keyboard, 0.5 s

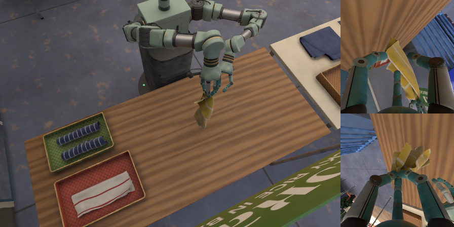R 185 803 420, 10 89 -45, 35 40 85, 3, tips 0 -7 148, 9 7 147, -8 7 147. L 281 985 553, -26 59 -76, 94 -4 -35, 52, tips 0 34 146, 29 -17 147, -30 -17 147. Base. Camera 1203, 0 93 37, 100 -1 0

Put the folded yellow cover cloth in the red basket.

R> d9 f14 s7 i1 e9 l3 z10 L> a22 f11 s6 q8 j2
